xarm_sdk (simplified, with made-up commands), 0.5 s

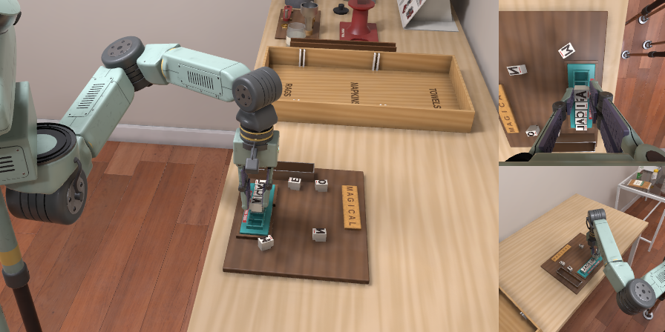R 617 -2 83, 0 0 -100, -92 39 0, 25. Base. Camera 332 -954 852, 22 79 -57, 96 -27 0
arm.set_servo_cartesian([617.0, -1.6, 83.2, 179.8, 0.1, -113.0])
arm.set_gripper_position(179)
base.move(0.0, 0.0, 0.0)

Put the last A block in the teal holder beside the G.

arm.set_servo_cartesian([617.9, -1.7, 73.5, 179.8, 0.1, -112.9])
arm.set_gripper_position(125)
